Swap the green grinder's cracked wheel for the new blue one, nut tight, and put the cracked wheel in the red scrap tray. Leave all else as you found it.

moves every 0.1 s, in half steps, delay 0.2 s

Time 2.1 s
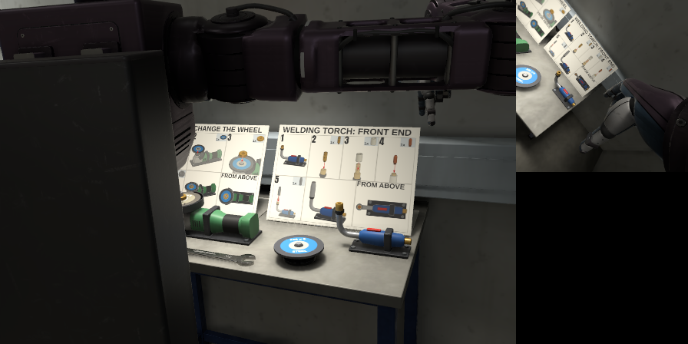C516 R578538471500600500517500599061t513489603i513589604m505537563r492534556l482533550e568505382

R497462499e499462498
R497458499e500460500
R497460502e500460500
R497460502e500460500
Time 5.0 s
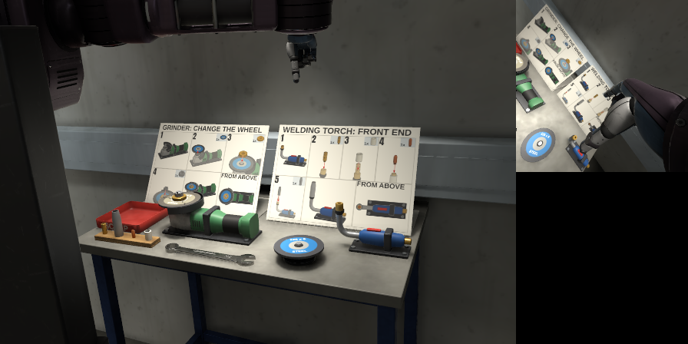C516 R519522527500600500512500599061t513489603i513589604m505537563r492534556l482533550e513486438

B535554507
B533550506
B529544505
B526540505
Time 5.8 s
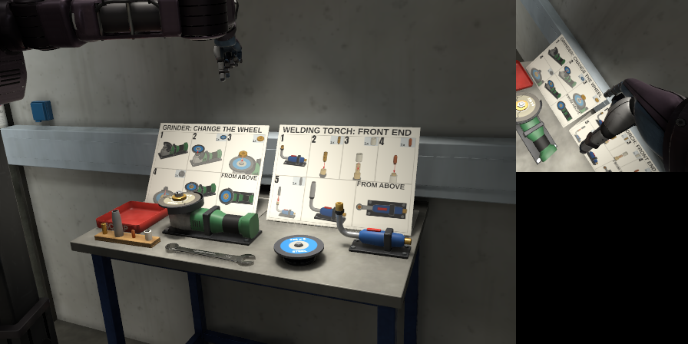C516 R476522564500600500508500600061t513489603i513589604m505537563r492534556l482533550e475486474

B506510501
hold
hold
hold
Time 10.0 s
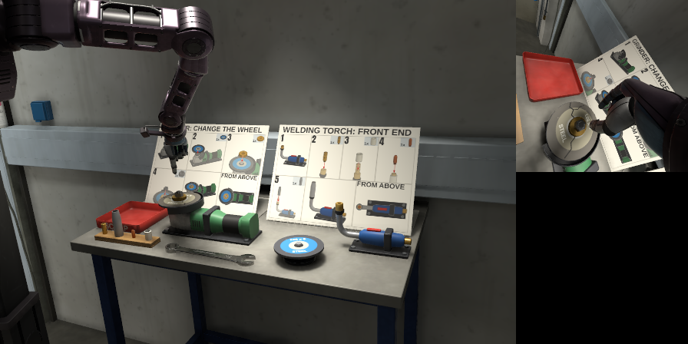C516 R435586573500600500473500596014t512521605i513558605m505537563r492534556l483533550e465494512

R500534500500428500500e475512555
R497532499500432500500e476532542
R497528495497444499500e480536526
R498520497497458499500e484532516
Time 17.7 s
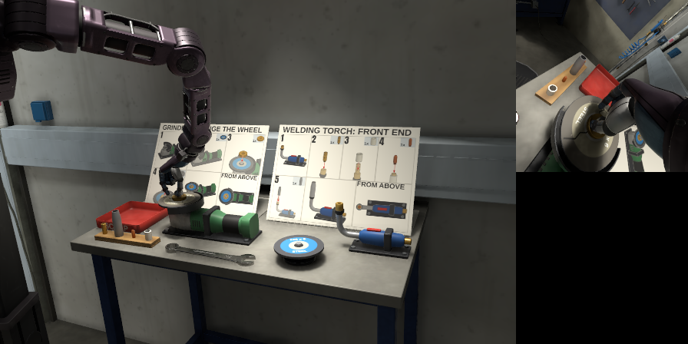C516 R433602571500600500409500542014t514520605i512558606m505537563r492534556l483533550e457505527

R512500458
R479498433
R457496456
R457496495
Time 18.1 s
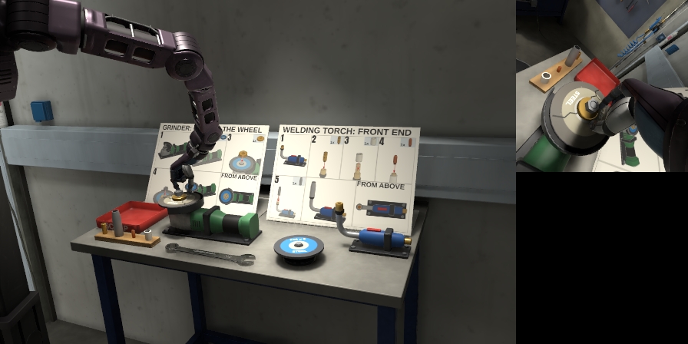C516 R439602574500600500409500542015t512521605i512559606m505537563r492534556l483533550e457506526

R484498543
R515500563
R520500530
R508498490t493505499
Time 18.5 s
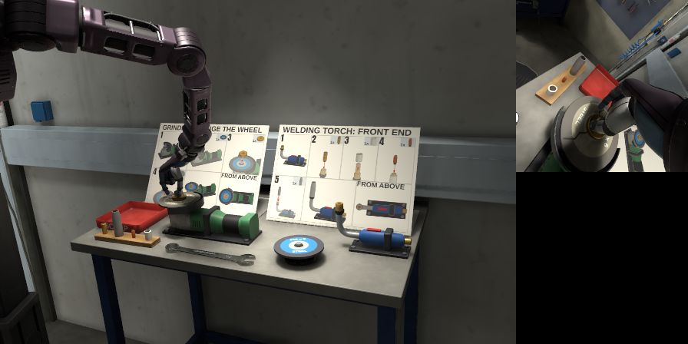C516 R433602571500600500409500542015t514520605i512558606m505537563r492534556l483533550e457505526

R501498474t497505499
Rt499502500
Rt501500500
hold
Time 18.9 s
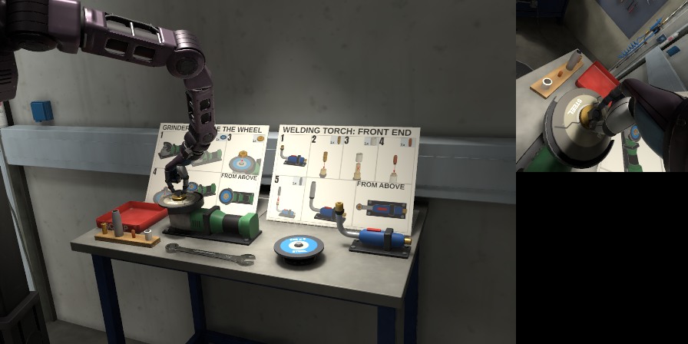C516 R436602573500600500409500542014t512520604i512558606m505537563r492534556l483533550e457505526

R501500502
R516500511
R527498514
R508498481e507494491
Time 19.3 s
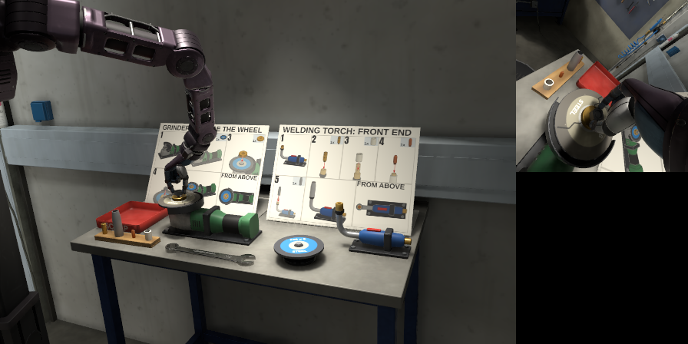C516 R436602573500600500409500542014t513521604i512558606m505537563r492534556l483533550e457505526

R476498449e520484474
R458500458e513486483
R458498492
R484496540
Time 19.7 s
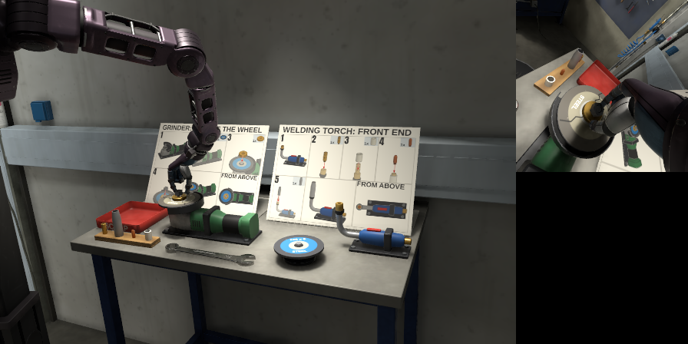C516 R437602571500600500409500542017t513521604i511563606m505537563r492534556l483533550e458504525

R516498565
R537500543
R537500503t493505500
R511500456t497503500
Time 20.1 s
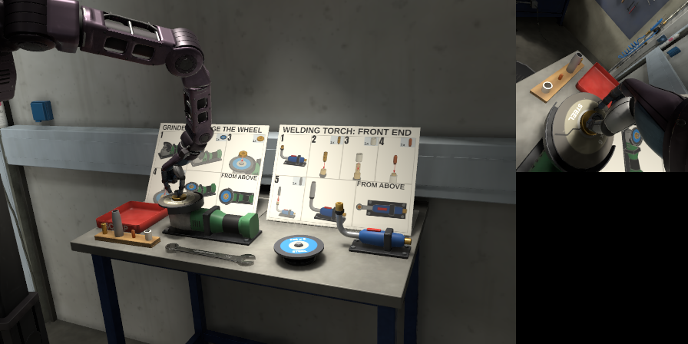C516 R435602575500600500409500542019t519516605i512558606m505537563r492534556l483533550e456505529

R479498433t499501500
R457496456
R457496495
R484498543
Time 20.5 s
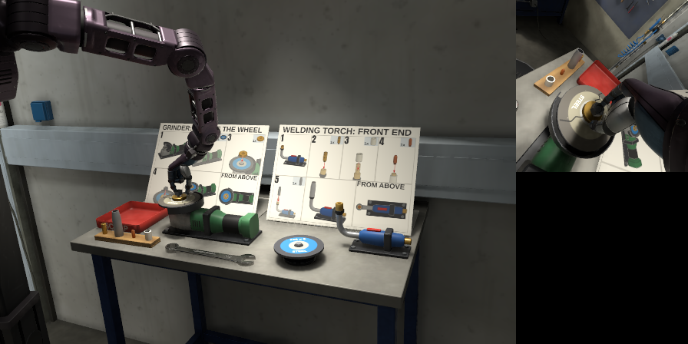C516 R437602570500600500409500542017t512521605i511563606m505537563r492534556l483533550e458504525

R518500564
R537500543
R536498506t493505499
R512498458
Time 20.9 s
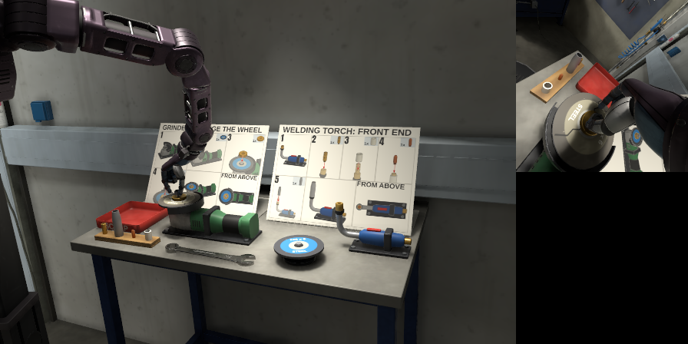C516 R435602574500600500409500542019t518516605i512558606m505537563r492534556l483533550e456505528

R479498433t500501500
R457498456
R459498494t501500500i501495499
R485498542
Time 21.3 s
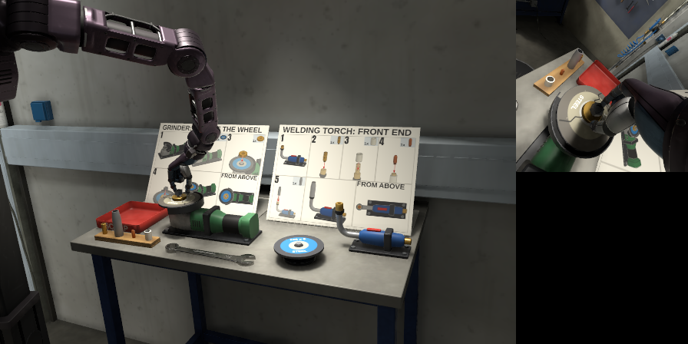C516 R437602570500600500409500542016t512521604i512562606m505537563r492534556l483533550e458504524

R516498565
R537498543
R538498505t493505499
R511500456
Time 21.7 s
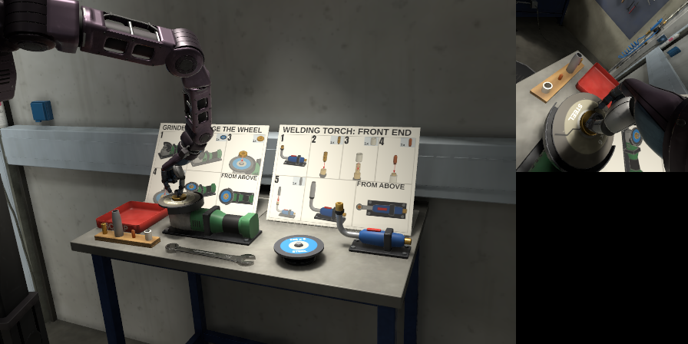C516 R435602574500600499409500542019t519516605i513558605m505537563r492534556l483533550e456505528

R477498435t499501500
R457496456
R459498494
R485498542
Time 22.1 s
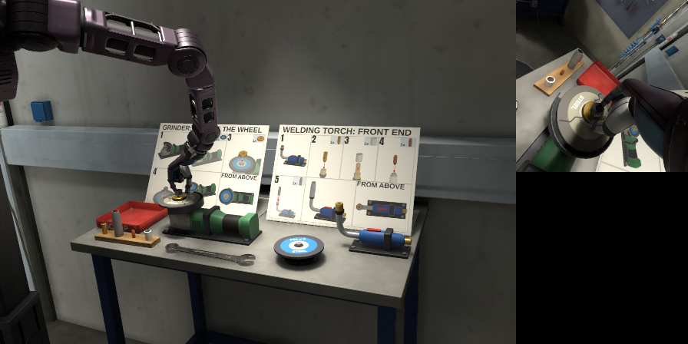C516 R437602570500600500409500542016t512521604i512562606m505537563r492534556l483533550e458504524

R518500564
R537498543
R535498504
R512500458
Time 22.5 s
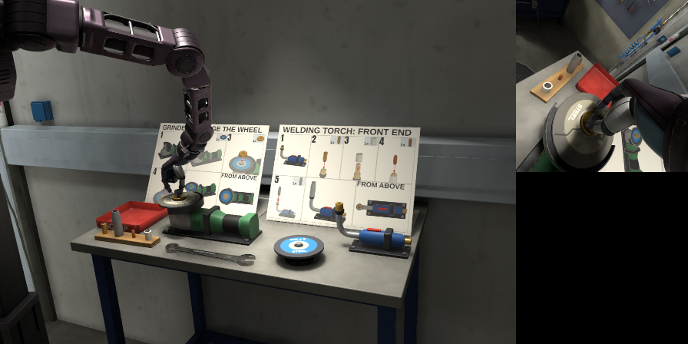C516 R435601574500600500409500542019t518516605i513558605m505537563r492534556l483533550e456505528

R480498435
R457496456
R457498495e496492512
R485498542
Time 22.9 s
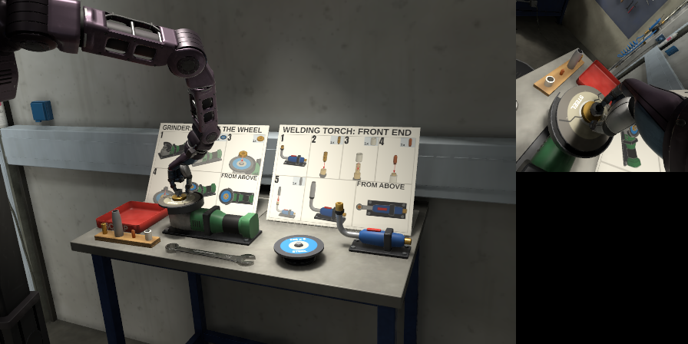C516 R437601571500600500409500542017t512521605i512563606m505537563r492534556l483533550e458504524

R516500565
R537500543t498501500
R537498503
R511498456
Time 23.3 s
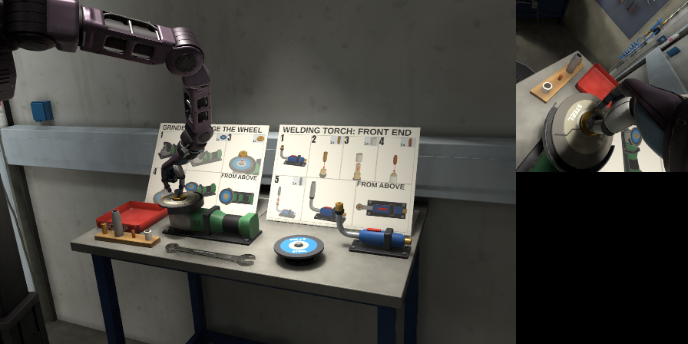C516 R435601574500600500409500542019t518516605i513558605m505537563r492534556l483533550e456504529

R479498433
R460498456
R460498496
R486498523
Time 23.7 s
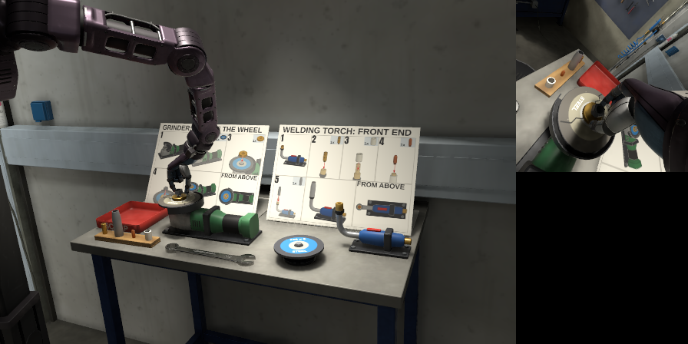C516 R437601570500600500409500542016t512521605i512562606m505537563r492534556l483533550e458503524

R516500527
R520500518
hold
hold
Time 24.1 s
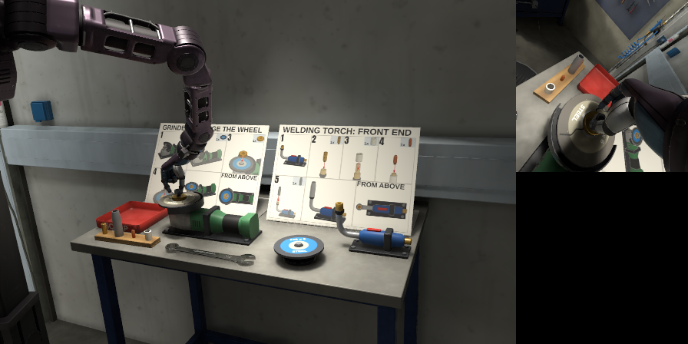C516 R435601572500600500409500542014t513520605i513558605m505537563r492534556l483533550e458504526

hold
R497498499500494500500t500506500i500495500
R498498501500488500500
R498500501500486500500t500506500
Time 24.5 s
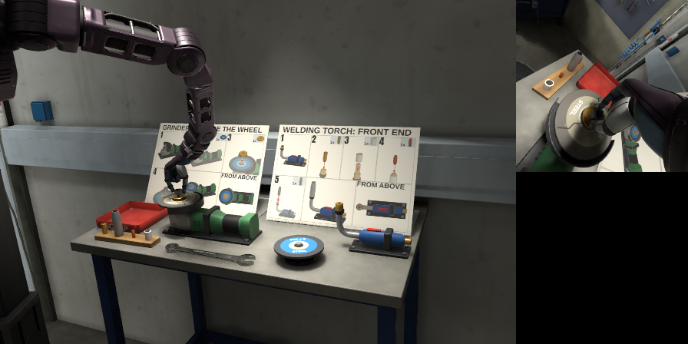C516 R436601572500600500409500542014t512521605i513558605m505537563r492534556l483533550e457504526

R499500498500486500500t500503499i500498500
R497500499500486500500t500508497i501494498m500500499r500500499
R497500499500486500500t501512496i502489496m500500497r500500497l500500498
R497500499500486500500t501513496i502487496
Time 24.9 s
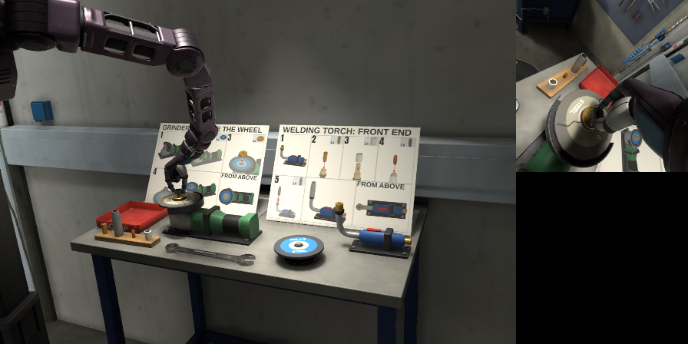C516 R436601572500600500406500533010t513524605i512555606m505537563r492534556l483533550e456505528

R497496499502486499500i502489497m500500497
R497486499m500500497r500500498l500500498
R497476499r500500498
R498472497m500500497r500500498l501500498
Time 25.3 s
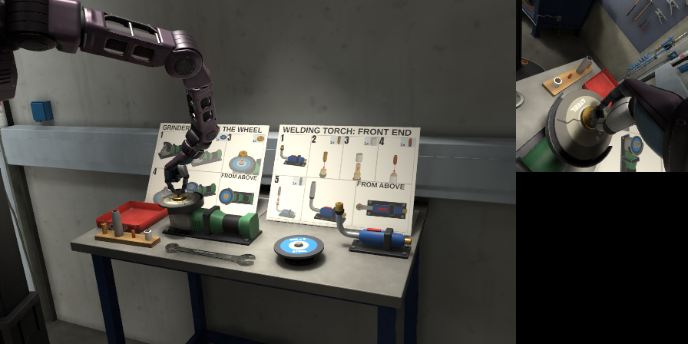C516 R436601573500600500403500523008t513524604i513554605m505537560r492534553l482533548e455505529

R501472497500504500500
R511482491498524501500m500500497r500500498l500500498
R520492483498548501500
R529498475500566500500
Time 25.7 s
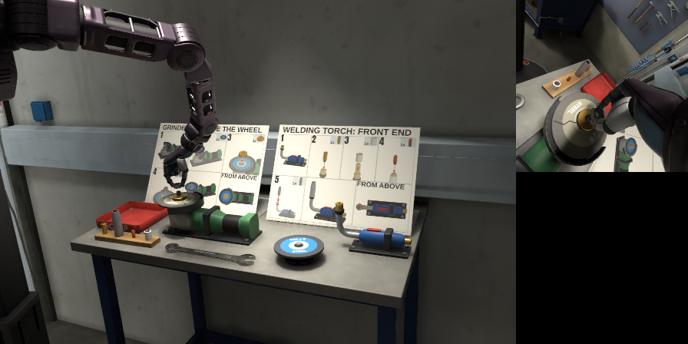C516 R436596572500600501403500523008t512525604i513554605m506537556r492533551l483533546e457501528

R535498472500576500500m500500498r500501498l500501498
R536498471500580500500
R535498472500580500500
R535498472500578500500
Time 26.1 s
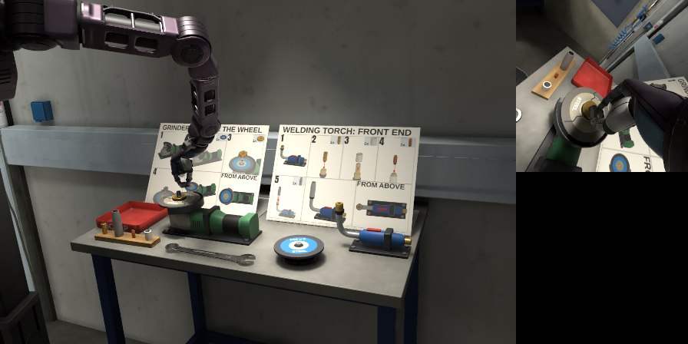C516 R442595568500600500422500562008t512525604i513554605m506537554r492534549l482534544e463498517

R535498472500580500500t502512497m500501499r499501499l500501500
R537498473499578498500
R540498474501578497500
R540498474502580499500
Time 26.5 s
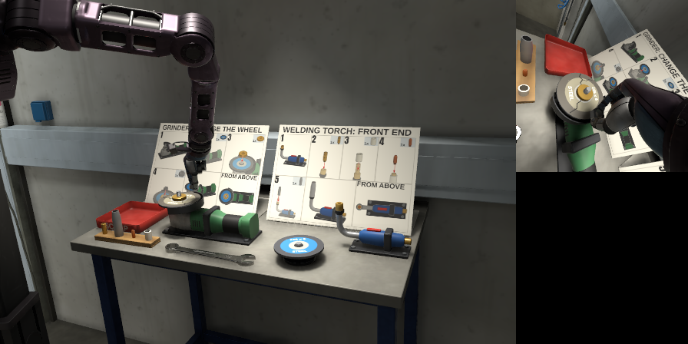C516 R450595563499600500470500595008t512525604i513554605m506537553r492534548l482535543e466498503

R544498471502576499500
R565504456500558500500
R585512440500536500500
R600516430
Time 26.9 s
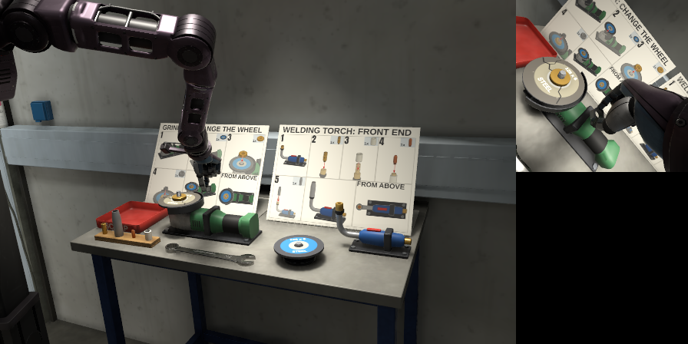C516 R459595556500600500527500596009t513525604i513555605m506538552r491535547l482535543e467498495

R599514431501504497500
R568512450499502498500
R529508475
R511508491
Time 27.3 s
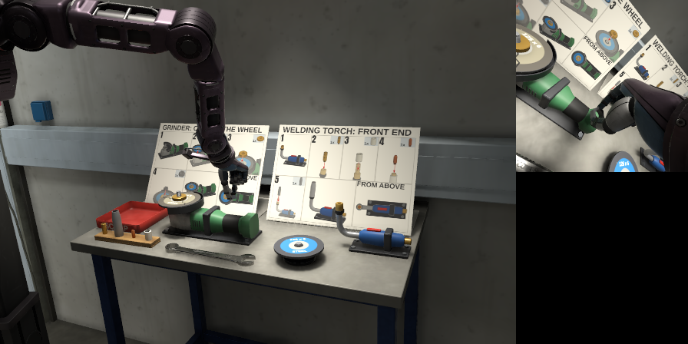C516 R479598543500600501541499591009t513525604i513555605m506538552r491535547l482535543e468495490

R510506494
R511506491
R511506491
R511508491
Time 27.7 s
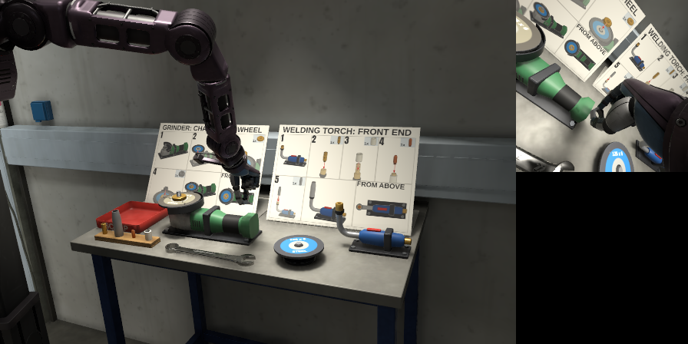C516 R485600539500600500542500591009t513525604i513555605m506538552r491535547l482535543e467496490

R511506491
R509506492
R511506491
R505508497500498500500
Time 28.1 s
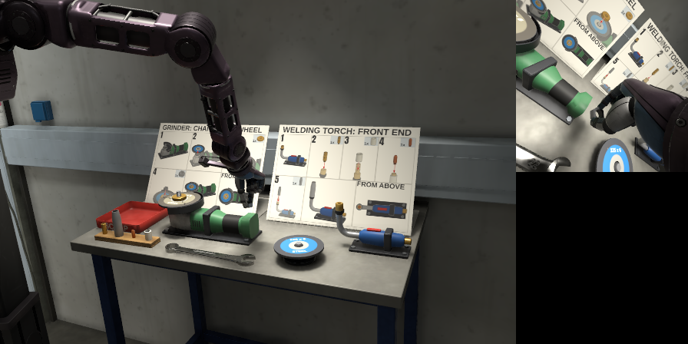C516 R488601537500600500542500591009t513525604i513555605m506538552r491535547l482535543e467498490

R503510498e495522484
R509510492500500500500e492530467
R512522488e484548458
R505536497e469580449
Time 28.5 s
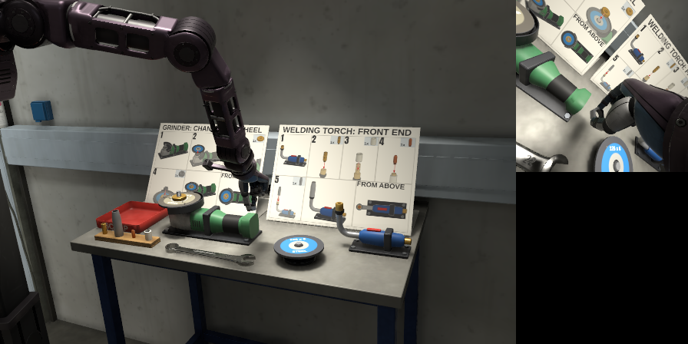C516 R490603536500600500541500591009t513525604i513555605m506538552r491535547l482535543e467500489

R502548499501502497500e448608440
R504548495e440612454
R503548498
R499562503
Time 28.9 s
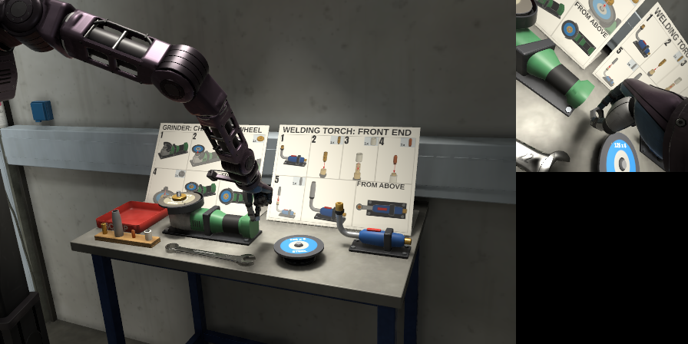C516 R492611534500600500541500591009t513525604i513555605m506538552r491535547l482535543e460516478

R498572504
R493560504
R494540506t501509498i501491498r500501499
R498518504t500503499i500497499r500501500
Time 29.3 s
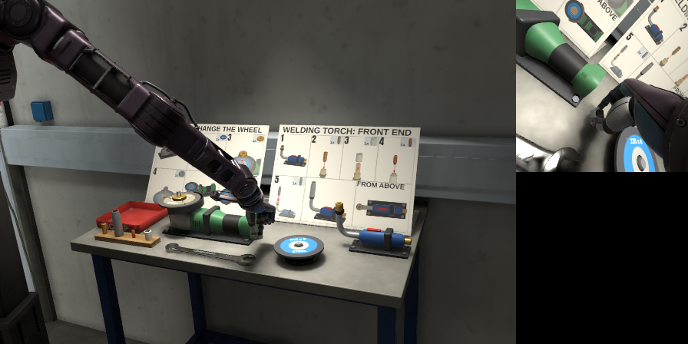C516 R493624533500600500542500591009t513525604i513555605m506538552r491535547l482535543e447536480

R498504501t500499500i500501500r500499500
R500498500500500500500t500497500i500503500r500499500
Rt500495500i500505500
Rt500491500i500508500m500499504r500500503l501498502
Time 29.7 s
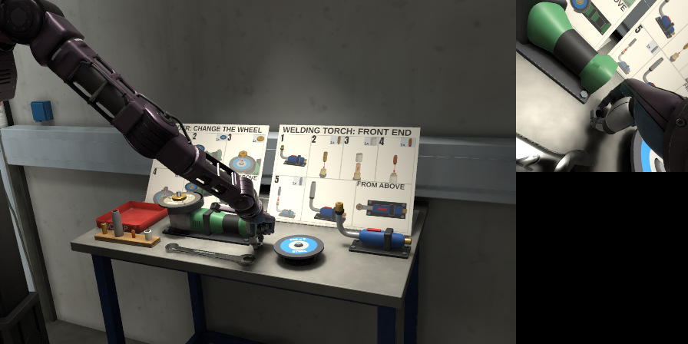C516 R492630534500600500542500591010t513524605i513555605m506538552r491535547l482535543e443541486

R497498502t500493500i500505500m500499505r500499503l500499502
Rt500496500r500501504l500498504
Rm500500505r500499505
Rm500500505
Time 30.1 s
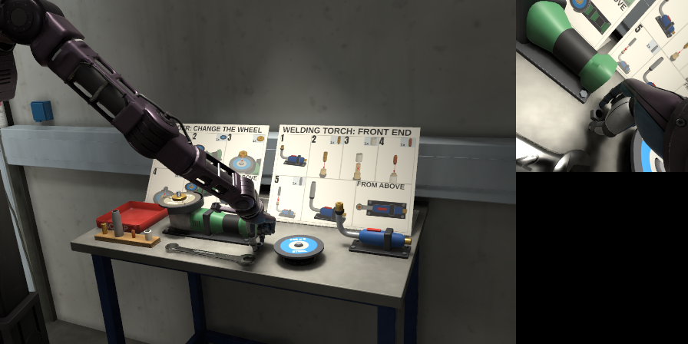C516 R492630534500600500542500591021t513517605i513563605m506537555r491534549l482534544e443541486

Rl501500501
Rm500500503r500500502l501500501
Rl501500501
Rl500500501
